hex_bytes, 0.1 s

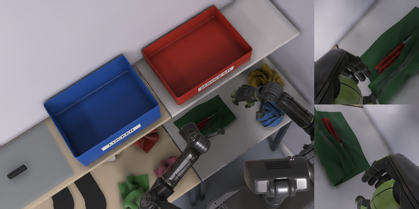R 199 1841 723, 0 100 1, -92 -1 40, 28, tips 16 27 123, 21 69 125, 4 71 125, -12 70 121, -27 72 109. L -17 1852 580, 3 100 -6, 41 -6 -91, 32, tips 15 -24 124, 21 -70 125, 4 -70 125, -12 -70 121, -27 -73 109. Base. Camera 1932, -9 92 37, 100 10 0

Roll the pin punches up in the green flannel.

84281A7FD8087F4889BFC8008008008008008008008008008008008008008008007788237EA8307F484CAC4800800800800800800800800800800800800800800800800800800
